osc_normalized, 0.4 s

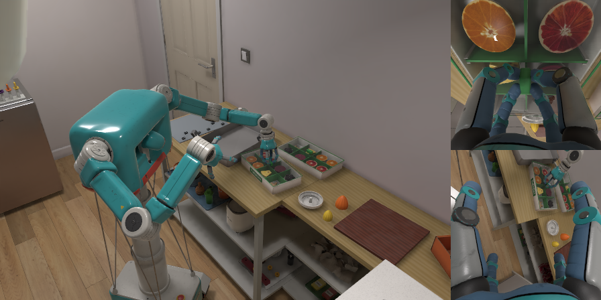R 426 -95 410, -5 77 -64, 100 3 -4, 126, tips 0 -73 123, 72 0 123, 0 72 123, -72 0 123. L 544 412 71, 17 -21 -96, 5 98 -20, 16, tips 0 14 121, 16 0 122, 0 -16 123, -15 0 122. Base. Camera 800 -1171 1172, -25 80 -54, 96 28 -3

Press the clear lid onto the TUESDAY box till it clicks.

[0.000, 0.000, 0.000, 0.000, 0.000, 0.000, -1.00, 0.000, 0.000, 0.000, 0.000, 0.000, 0.000, 0.000, 0.000, 0.000, 0.000, 0.000, 0.000, 0.002, 0.000, -0.010, 0.000, 0.000, 0.000, 0.97, 0.000, 0.000, 0.000, 0.000, 0.000, 0.000, 0.000, 0.000, 0.000, 0.000, 0.000, 0.000, 0.000, 0.000, 0.000]
